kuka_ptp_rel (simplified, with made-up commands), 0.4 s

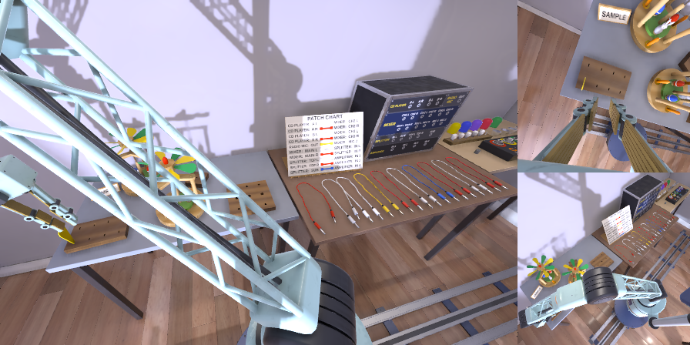R joints -21 40 92 -11 57 52, 789 226 174, -6 -20 -98, -41 -89 20, 30. Torso joints 42. Base. Camera 33 143 722, 48 -60 -64, -78 -62 0

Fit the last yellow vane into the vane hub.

PTP_REL {A1 1.74, A2 3.65, A3 -5.28, A4 6.73, A5 -1.82, A6 0.06}
